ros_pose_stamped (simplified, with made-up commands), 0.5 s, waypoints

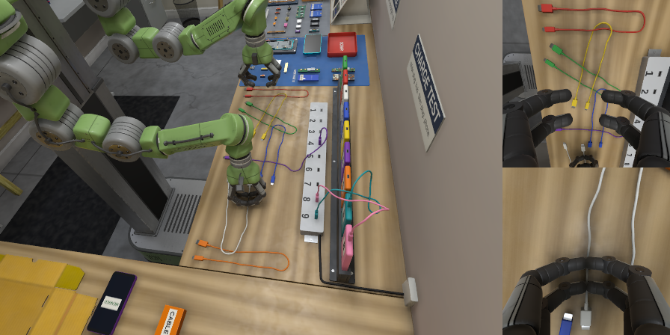R 525 -215 6, 4 -24 -97, -99 -16 0, 0, tips 18 -5 131, 18 5 132, -18 7 131, -18 -7 132. L 524 154 158, 1 0 -100, 100 -1 1, 36, tips 19 26 131, 18 -26 131, -18 -26 131, -18 26 131. Base. Camera 714 -647 756, -21 58 -78, 98 17 -14
right_pose: {position: {x: 0.5247, y: -0.2151, z: 0.0063}, orientation: {x: 0.755, y: -0.644, z: 0.095, w: 0.079}}
right_gripper: {position: 0.0000}
right_thumb: {thumb_x: 0.0185, thumb_y: -0.0053, thumb_z: 0.1312}
right_index: {index_x: 0.0184, index_y: 0.0054, index_z: 0.1318}
right_middle: {middle_x: -0.0184, middle_y: 0.0071, middle_z: 0.1314}
right_ring: {ring_x: -0.0184, ring_y: -0.0069, ring_z: 0.1315}
left_pose: {position: {x: 0.5242, y: 0.1542, z: 0.1577}, orientation: {x: 0.712, y: 0.703, z: 0.004, w: 0.000}}
left_gripper: {position: 0.0360}
left_thumb: {thumb_x: 0.0186, thumb_y: 0.0260, thumb_z: 0.1308}
left_index: {index_x: 0.0184, index_y: -0.0260, index_z: 0.1308}
left_middle: {middle_x: -0.0184, middle_y: -0.0258, middle_z: 0.1306}
left_ring: {ring_x: -0.0184, ring_y: 0.0258, ring_z: 0.1306}
base: {forward: 0.0000, left: 0.0000, turn_left: 0.000}

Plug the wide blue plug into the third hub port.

right_pose: {position: {x: 0.5169, y: -0.2427, z: 0.0052}, orientation: {x: 0.753, y: -0.648, z: 0.092, w: 0.076}}
right_thumb: {thumb_x: 0.0185, thumb_y: 0.0018, thumb_z: 0.1265}
right_index: {index_x: 0.0184, index_y: -0.0067, index_z: 0.1243}
right_middle: {middle_x: -0.0184, middle_y: -0.0041, middle_z: 0.1247}
right_ring: {ring_x: -0.0184, ring_y: 0.0044, ring_z: 0.1248}
left_pose: {position: {x: 0.5238, y: 0.1537, z: 0.1581}, orientation: {x: 0.712, y: 0.703, z: 0.004, w: 0.000}}
left_gripper: {position: 0.0367}
left_thumb: {thumb_x: 0.0186, thumb_y: 0.0259, thumb_z: 0.1308}
left_index: {index_x: 0.0184, index_y: -0.0263, index_z: 0.1309}
left_middle: {middle_x: -0.0184, middle_y: -0.0257, middle_z: 0.1307}
left_ring: {ring_x: -0.0184, ring_y: 0.0257, ring_z: 0.1306}
base: {forward: 0.0000, left: -0.0002, turn_left: 0.000}
